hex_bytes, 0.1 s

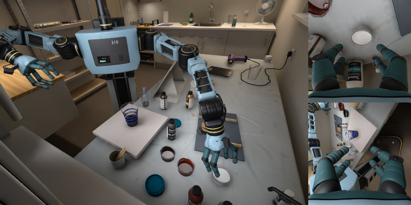R -483 267 602, 70 71 -2, -71 70 2, 48, tips 18 -32 131, 19 32 131, -19 32 131, -19 -32 131. L 219 508 313, 22 91 -34, 86 -2 51, 76, tips 19 46 131, 19 -46 132, -19 -46 131, -19 46 131. Base. Camera 602, -3 57 82, 100 6 0

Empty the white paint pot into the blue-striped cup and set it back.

80080080080080080092380080080080080080080080080080080080080080080080080080050D800800800800800800800800800800800800800800800
